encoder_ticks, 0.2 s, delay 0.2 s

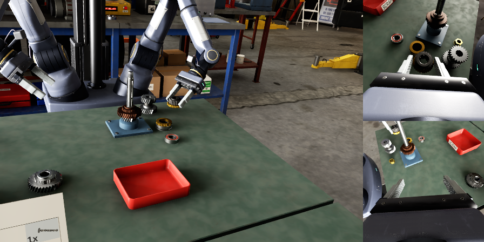R joints 9 11 -19 99 37 73 67, 442 -263 971, 26 72 -64, 94 -34 0, 105. L joints -14 21 -41 114 54 61 48, 429 191 879, 26 -72 -64, -94 -33 0, 56. Torso joints 402. Base. Camera 1486 -346 1362, -79 43 -43, 43 90 10
2149,2175,1830,3173,2473,2880,2812,105,1893,2289,1577,3350,2667,2746,2597,56,402,0,0,2048

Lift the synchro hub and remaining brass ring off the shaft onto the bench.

2149,2174,1830,3173,2473,2880,2812,105,1976,2390,1619,3368,2757,2721,2453,47,402,0,0,2048
